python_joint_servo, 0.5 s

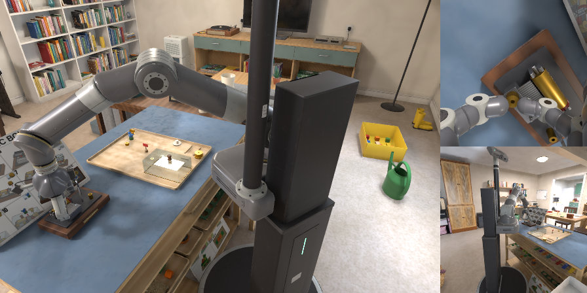R joints -75 54 -12 70 -7 68 46, 310 637 878, 0 0 -100, 100 -5 0, 10, tips 0 -19 158, 30 104 173, 0 14 160, -30 107 171. Torso joints 747. Base. Camera -539 561 1566, 72 -45 -54, -53 -85 0
arm.servo_j([-1.318, 0.934, -0.212, 1.220, -0.123, 1.185, 0.810])
arm.gripper.move(0.010)
arm.move_thumb(0.000, -0.019, 0.158)
arm.move_index(0.030, 0.104, 0.173)
arm.move_middle(0.000, 0.014, 0.160)
arm.move_ring(-0.030, 0.107, 0.171)
torso.move(0.747)
base.move(0.000, 0.000, 0.000)

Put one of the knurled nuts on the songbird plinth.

arm.servo_j([-1.278, 0.932, -0.141, 1.225, -0.188, 1.162, 0.563])
arm.gripper.move(0.020)
arm.move_thumb(0.000, -0.023, 0.158)
arm.move_index(0.030, 0.105, 0.172)
arm.move_middle(0.000, 0.021, 0.160)
arm.move_ring(-0.030, 0.108, 0.170)
